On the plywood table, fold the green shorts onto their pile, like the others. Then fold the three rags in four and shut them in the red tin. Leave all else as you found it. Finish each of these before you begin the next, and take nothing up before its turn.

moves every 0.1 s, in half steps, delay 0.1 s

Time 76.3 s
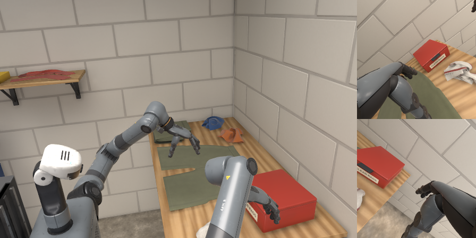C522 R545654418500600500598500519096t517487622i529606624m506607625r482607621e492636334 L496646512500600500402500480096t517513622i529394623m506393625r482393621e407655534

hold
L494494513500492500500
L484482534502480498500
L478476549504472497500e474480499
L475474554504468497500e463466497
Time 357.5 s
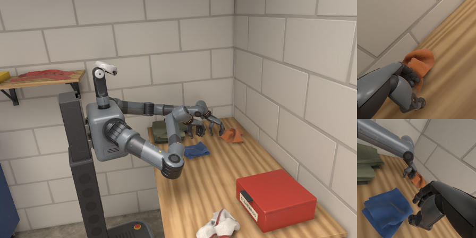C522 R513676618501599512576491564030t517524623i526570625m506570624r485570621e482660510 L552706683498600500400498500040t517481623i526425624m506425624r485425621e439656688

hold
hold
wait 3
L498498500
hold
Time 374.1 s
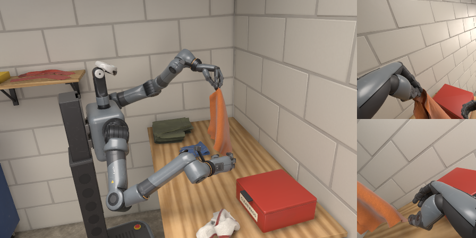C522 R539661524514526595599500486030t517524623i526570625m506570624r485570621e425685489 L539590569528586457409538516000t514459624i523455623m506447626r487452621e454610650

hold
hold
hold
hold
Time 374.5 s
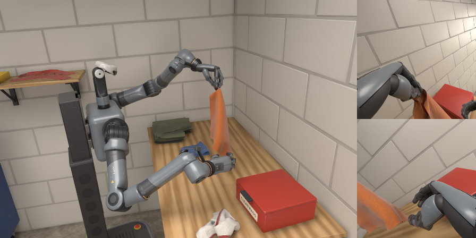C522 R539661524514526595599500486030t517524623i526570625m506570624r485570621e425685489 L539590569528586457409538516000t514459624i523455623m506447626r487452621e454610650

hold
hold
hold
hold
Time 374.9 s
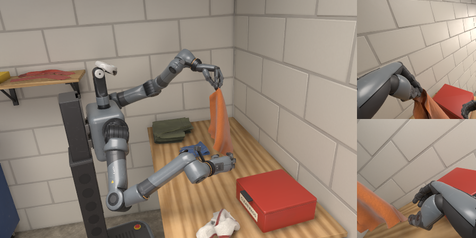C522 R539661524514526595599500486030t517524623i526570625m506570624r485570621e425685489 L539590569528586457409538516000t514459624i523455623m506447626r487452621e454610650

hold
hold
hold
hold
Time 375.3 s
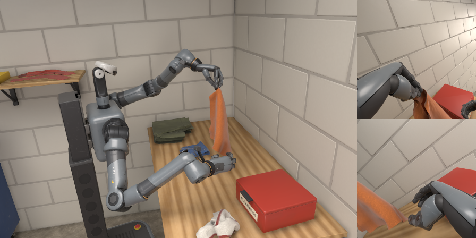C522 R539661524514526595599500486030t517524623i526570625m506570624r485570621e425685489 L539590569528586457409538516000t514459624i523455623m506447626r487452621e454610650

hold
hold
hold
hold
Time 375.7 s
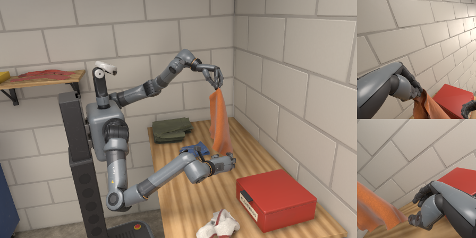C522 R539661524514526595599500486030t517524623i526570625m506570624r485570621e425685489 L539590569528586457409538516000t514459624i523455623m506447626r487452621e454610650

hold
hold
hold
hold
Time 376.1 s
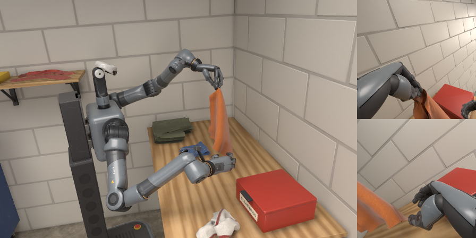C522 R539661524514526595599500486030t517524623i526570625m506570624r485570621e425685489 L539590569528586457409538516000t514459624i523455623m506447626r487452621e454610650

hold
hold
hold
hold
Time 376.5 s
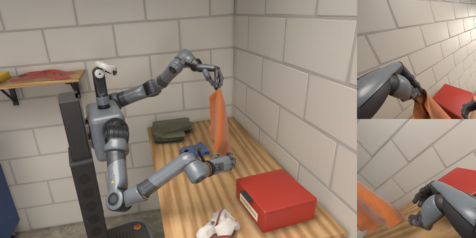C522 R539661524514526595599500486030t517524623i526570625m506570624r485570621e425685489 L539590569528586457409538516000t514459624i523455623m506447626r487452621e454610650

hold
hold
hold
hold
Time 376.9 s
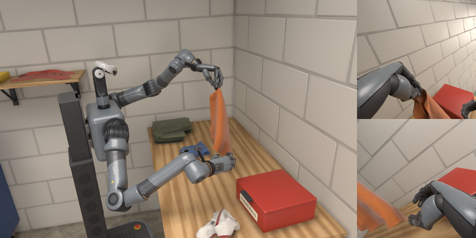C522 R539661524514526595599500486030t517524623i526570625m506570624r485570621e425685489 L539590569528586457409538516000t514459624i523455623m506447626r487452621e454610650

hold
hold
hold
hold
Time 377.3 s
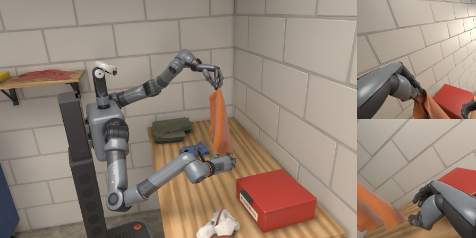C522 R539661524514526595599500486030t517524623i526570625m506570624r485570621e425685489 L539590569528586457409538516000t514459624i523455623m506447626r487452621e454610650

hold
hold
hold
hold
